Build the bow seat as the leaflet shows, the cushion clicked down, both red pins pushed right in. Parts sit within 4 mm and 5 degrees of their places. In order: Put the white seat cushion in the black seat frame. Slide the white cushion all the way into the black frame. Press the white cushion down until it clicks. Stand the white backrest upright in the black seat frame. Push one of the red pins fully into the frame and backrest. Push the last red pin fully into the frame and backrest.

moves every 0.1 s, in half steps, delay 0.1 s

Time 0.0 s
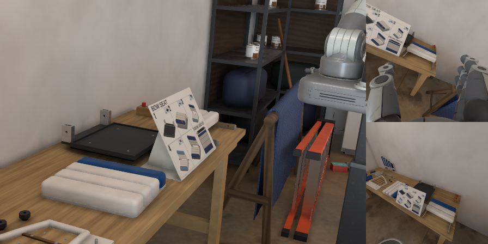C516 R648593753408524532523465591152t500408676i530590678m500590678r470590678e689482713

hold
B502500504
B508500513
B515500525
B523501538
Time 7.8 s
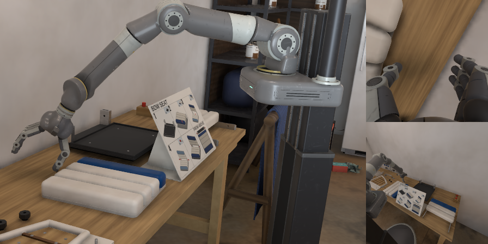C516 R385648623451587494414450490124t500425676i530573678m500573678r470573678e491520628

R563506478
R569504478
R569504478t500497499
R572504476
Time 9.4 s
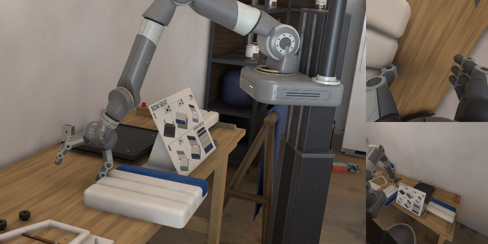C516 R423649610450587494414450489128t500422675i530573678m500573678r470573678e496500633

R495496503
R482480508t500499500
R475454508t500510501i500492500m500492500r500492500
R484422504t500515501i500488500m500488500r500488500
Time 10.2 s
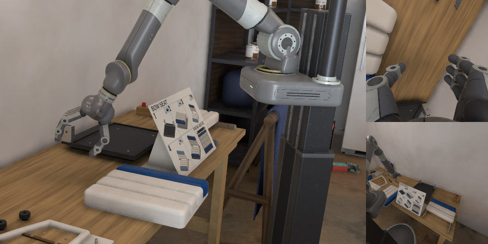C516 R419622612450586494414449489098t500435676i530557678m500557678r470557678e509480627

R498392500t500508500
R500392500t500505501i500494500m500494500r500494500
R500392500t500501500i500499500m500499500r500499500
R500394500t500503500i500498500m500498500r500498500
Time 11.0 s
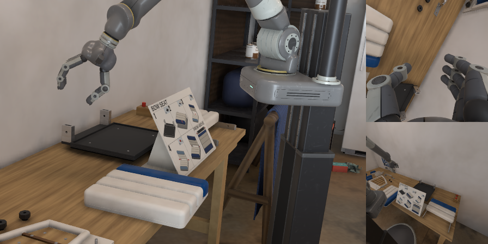C516 R419581612450586494414450489083t500446676i530552678m500552678r470552678e532461617

R498494500
hold
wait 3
R500500498
hold
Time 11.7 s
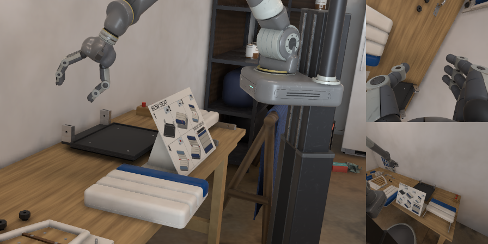C516 R419580612450586494414450489087t500444676i530554678m500554678r470554678e533461617

R500500500
hold
hold
hold
B496500498
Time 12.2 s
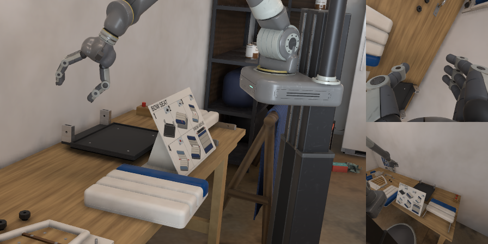C516 R419580612450586494414450489087t500444676i530554678m500554678r470554678e533461617

B488500495
B478500490
B468500487
B459501483
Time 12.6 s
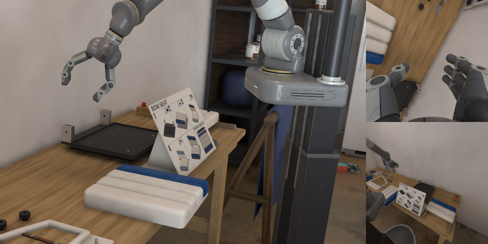C516 R427581617450587495414450491087t500444676i530554678m500554678r470554678e541461619

B452501480
R502498502 B446501478
B441501476
B437502473
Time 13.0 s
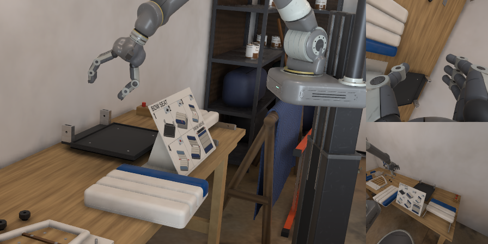C516 R448581632450587499414450497087t500444676i530554678m500554678r470554678e562461626

B434502472
R500500502 B432502472
B431502473
B433502473
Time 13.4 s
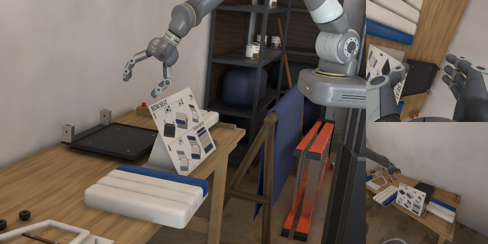C516 R476580648450586503414450505087t500444676i530554678m500554678r470554678e589461632

B436502474
B440501475
B445501478
B452501479
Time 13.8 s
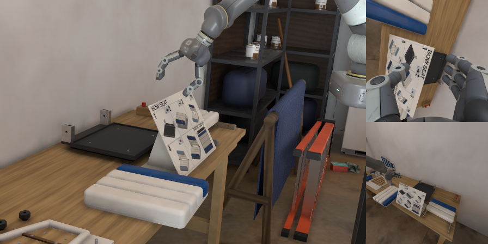C516 R503580660450586507414450512087t500444676i530554678m500554678r470554678e614461636

B459501482
R498502500 B467501487
B476500491
R498500498 B485500495
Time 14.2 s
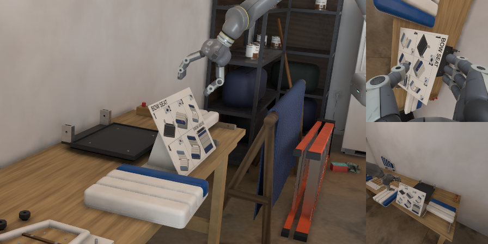C516 R519580666450586509415449515087t500444676i530554678m500554678r470554678e629461637

hold
hold
R500504498502500500500 B500500500
R509518485508500505500
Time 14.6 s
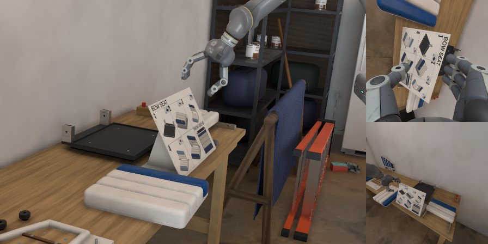C516 R520581666451586510415450515087t500444676i530554678m500554678r470554678e630461636

R522536469515498511500
R529554454523496517500
R533566448527494520500
R539566445528490524500
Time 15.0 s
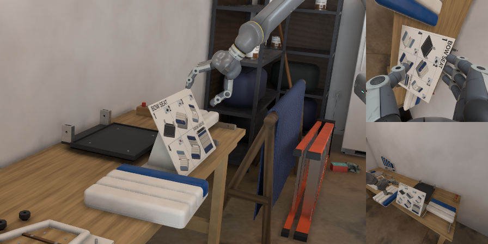C516 R525591657441578520421439504088t500444676i530554678m500554678r470554678e631464627

R539562445524486527500e483532453
R535560450520484527500e473542460
R531560450516480529500e462550470
R529560454510476529500e452562477
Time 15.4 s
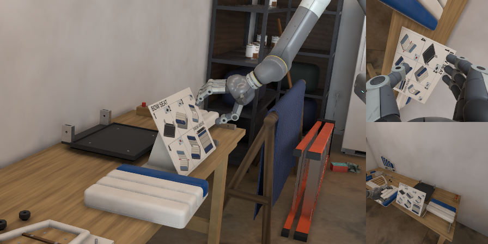C516 R533604646424560523436425485088t500444676i530554678m500554678r470554678e625472618

R527560458504474528500
R523560460498472526500
R520564463494470524500
R514568467490470525500
